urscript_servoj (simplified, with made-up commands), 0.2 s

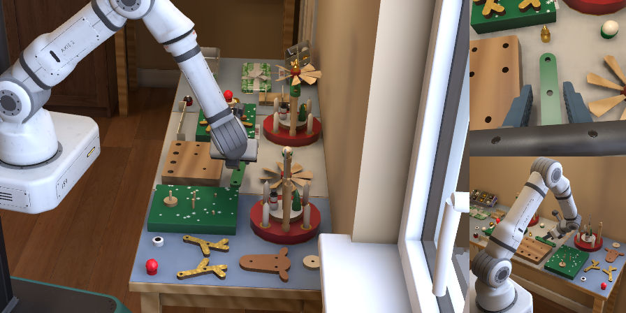R joints -1 42 111 -118 -54 -146, 542 171 51, -8 71 -70, 99 12 1, 38. Torso joints 437. Camera 940 -1465 1052, -21 84 -51, 97 25 2
servoj([-0.0237, 0.7331, 1.9314, -2.0531, -0.9361, -2.5513])
rq_move(168)
set_torso([0.437])

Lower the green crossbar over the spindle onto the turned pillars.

servoj([-0.0317, 0.7552, 1.9284, -2.0317, -0.9225, -2.5685])
